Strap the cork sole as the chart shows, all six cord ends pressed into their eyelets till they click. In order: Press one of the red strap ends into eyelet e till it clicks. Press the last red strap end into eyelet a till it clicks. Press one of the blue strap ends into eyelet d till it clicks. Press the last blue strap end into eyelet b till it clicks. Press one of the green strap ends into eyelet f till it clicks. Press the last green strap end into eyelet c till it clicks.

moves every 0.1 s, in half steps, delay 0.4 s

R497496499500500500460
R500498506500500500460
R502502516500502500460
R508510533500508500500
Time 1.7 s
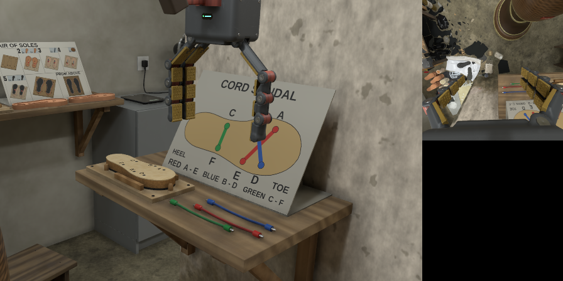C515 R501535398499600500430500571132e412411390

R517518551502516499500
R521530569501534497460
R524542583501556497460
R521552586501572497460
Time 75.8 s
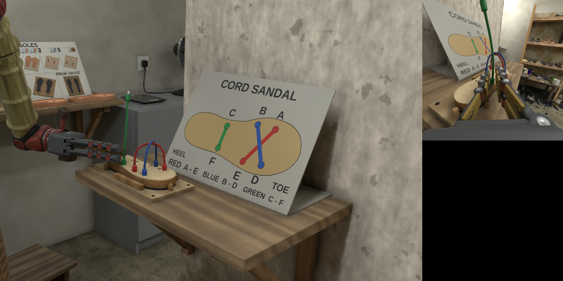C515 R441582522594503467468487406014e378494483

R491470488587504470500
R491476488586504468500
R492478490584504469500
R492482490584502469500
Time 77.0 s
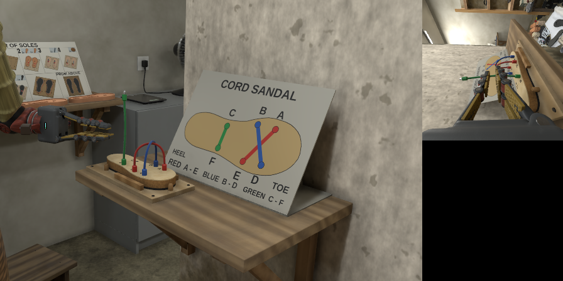C515 R433568519594500467501600501014e374487474

R497478510583496465500
R498474511583496465500
R499472513581494466500
R500464511572494469500
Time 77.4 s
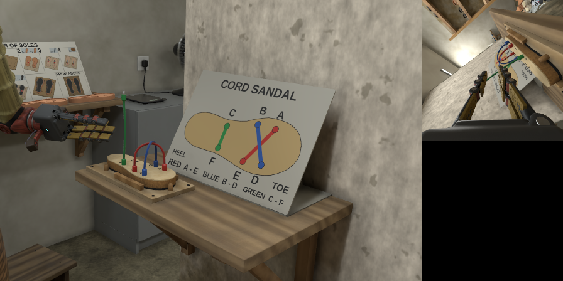C515 R433566520594496467522580556033e374490472

R503460508561494474500
R513456501540496481500
R521460494522498490500
R523468492
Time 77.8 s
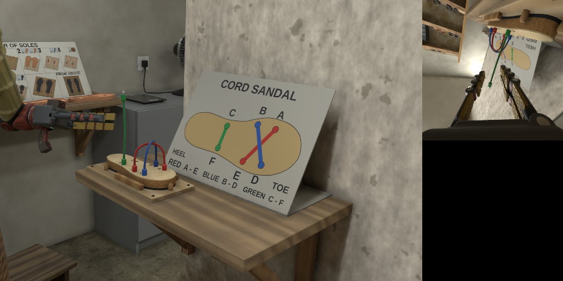C515 R432562524594492467534530589040e374493471

R518482491
R509492495499500498500
R503496497e504534482
hold
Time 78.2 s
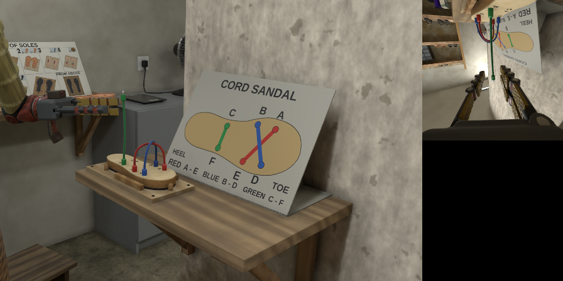C515 R435554524594489467533503594040e375491469

Re499532481
Re499532481
Re500530483
Re500526487
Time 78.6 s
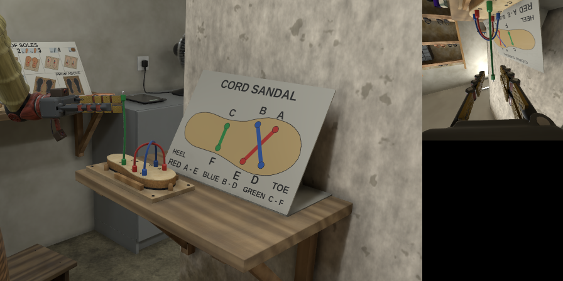C515 R437553524594489467533503594040e377489469

Re500526487
Re501526487
R504496494500500500481
R514494493
R522492490
R522492490
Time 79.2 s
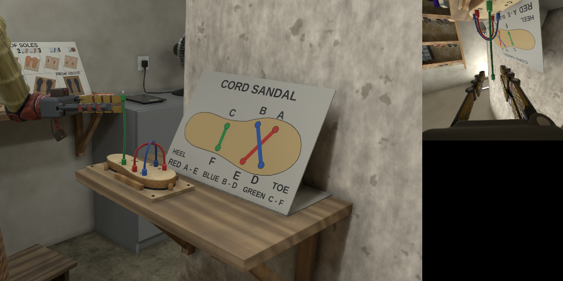C515 R437553524594489467533503594040e377490468

R518494491
R514494493
R512494493
R509496495
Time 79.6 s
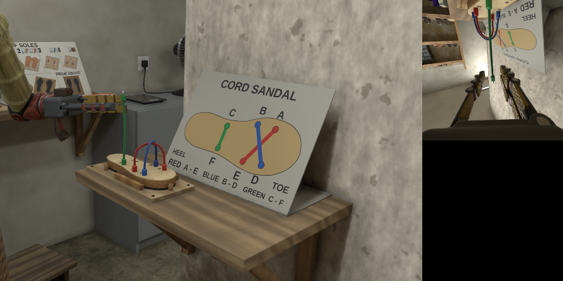C515 R440552523594488467533503594039e378489467

R505496496498500501479
hold
hold
hold
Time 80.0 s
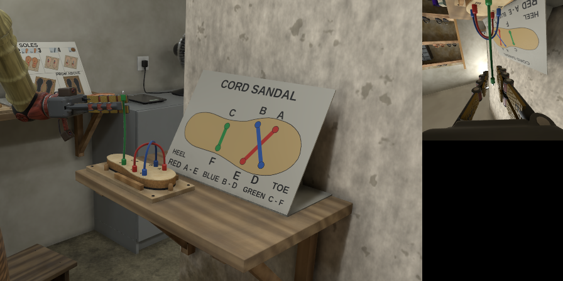C515 R443552522594488467533503594021e380488467

hold
hold
hold
hold
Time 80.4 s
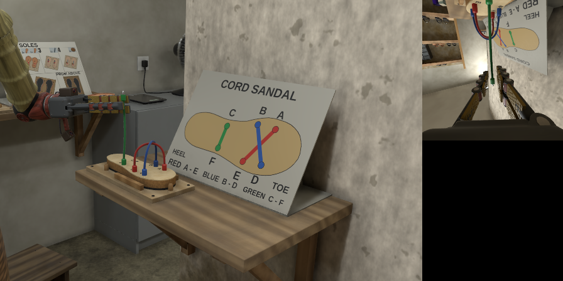C515 R443552522594488467533504594021e380488467

hold
hold
R502496499498500501500
R503496503492502503500
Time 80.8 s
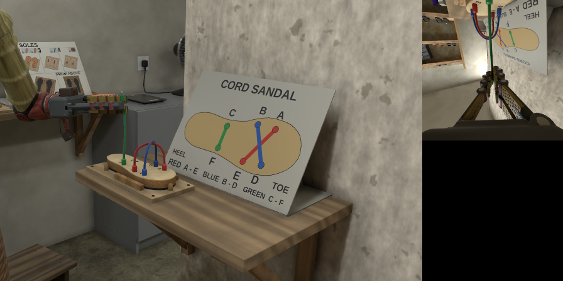C515 R443552522594488467533504594005e380488467

R506498511480504509500
R507502519467506514500
R510504528452506520500
R515510535438508527500
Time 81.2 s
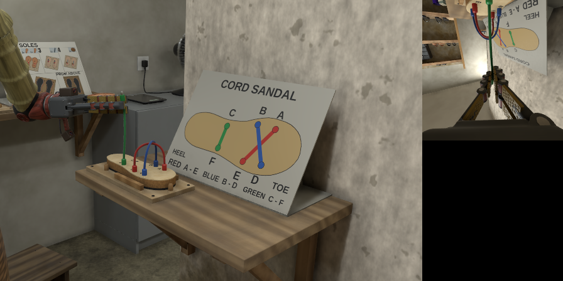C515 R443552522594488467534505594005e380488467

R519514540429510533500
R521518539425510534500
R519522535423508535500
R517526530423508535500
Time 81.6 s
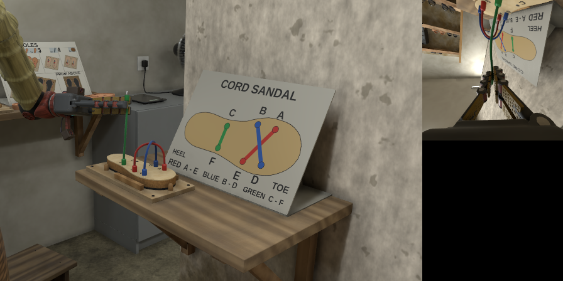C515 R445553527593490466536533587005e381489471

R515530524424506536500
R516534522424506536500
R514534516424506536500
R512538510425506538500
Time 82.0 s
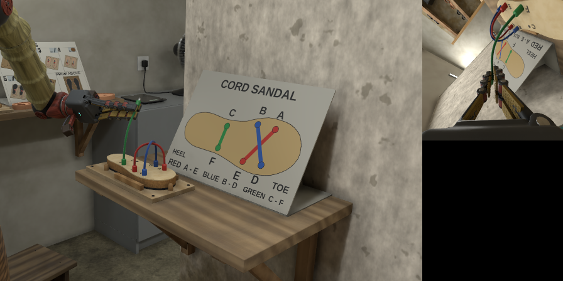C515 R449558536592494462527579554005e383493479

R510536505425504538500
R508534499425504538500
R504534492425502540500
R501532487425502540500
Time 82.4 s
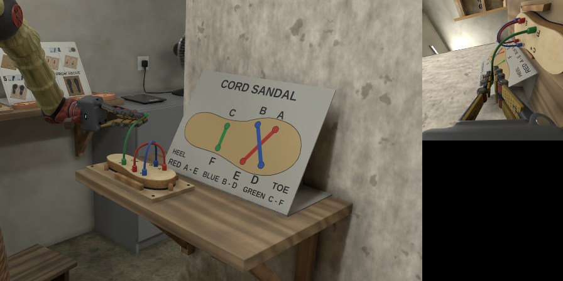C515 R452566540591497459505600505005e385499486

R500528483425502540500
R498524477425502540500
R497518474428502541500
R495512468428502541500
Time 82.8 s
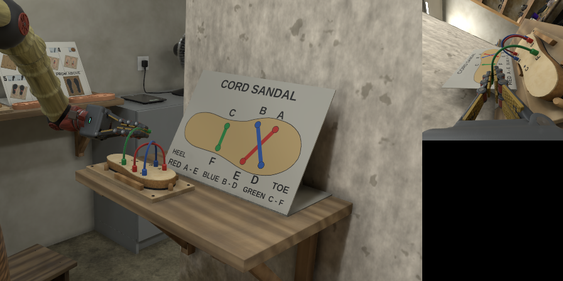C515 R454574540590501457477586455005e386503489

R495504468433502539500
R493500469440500535500
R493496470451500529500
R493494475460500525500
